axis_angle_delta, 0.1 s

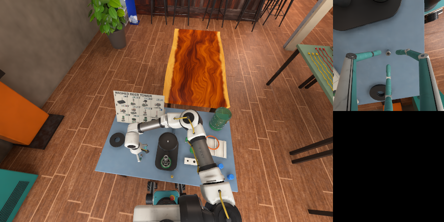R 381 191 71, 0 0 -100, -61 79 0, 52, tips 0 -33 200, 28 16 199, -28 16 200. Base. Camera 110 -3 1114, 53 -1 -85, -2 -100 0

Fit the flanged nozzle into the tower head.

position: 0.0 -0.2 -0.8; rotation: 0.01 -0.04 1.00 10.9; gripper: 5.2; thumb: 0.0 0.0 0.0; index: 0.0 0.0 0.0; middle: 0.0 0.0 0.0
base: 0.0 0.0 0.0
